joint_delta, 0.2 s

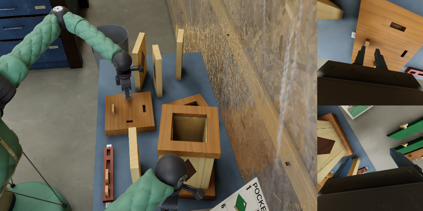R joints 103 36 -90 85 -80 98 -130, 870 -172 262, 0 0 -100, 0 -100 0, 110. L joints 118 81 -118 124 93 -87 -121, 590 469 100, 1 0 -100, 30 -95 0, 28. Torso joints 461. Camera 901 -590 1175, -10 67 -73, 99 12 -2

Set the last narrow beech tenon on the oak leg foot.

L503464506518516506638500
